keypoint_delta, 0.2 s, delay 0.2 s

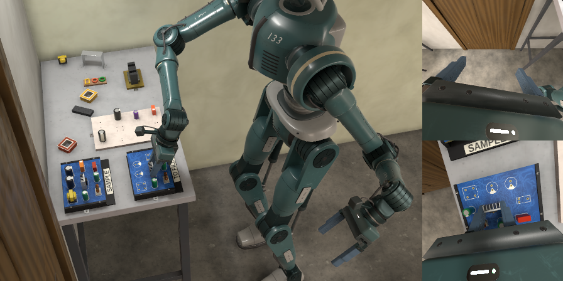R -180 1431 1225, -37 93 -9, -23 0 97, 32. L 308 1283 839, -71 66 -25, -12 24 96, 110. Base. Camera 2300, 0 73 68, 100 0 0

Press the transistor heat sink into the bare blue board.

R499500500505502485498502515 L498500498500501501500501501 B500500500
